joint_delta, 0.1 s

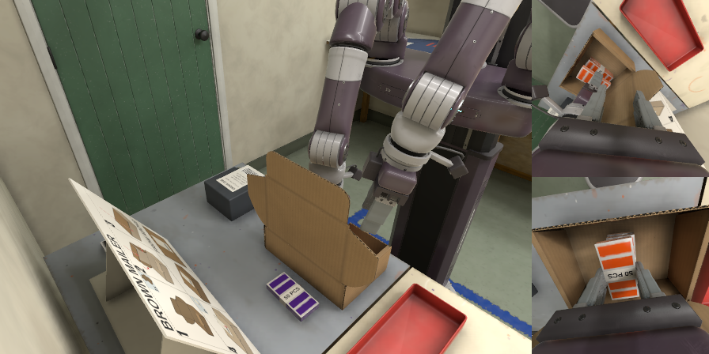R joints -23 61 16 73 0 29 19, 490 -6 77, 0 0 -100, -6 100 0, 51. L joints -4 30 27 86 22 31 -71, 511 115 224, 12 -20 -97, 84 54 0, 49. Torso joints 839. Base. Camera 960 357 643, -54 -62 -57, -74 67 -3

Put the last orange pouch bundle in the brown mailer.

R493544496463501493547491 L539511493461523550355496 B500500500
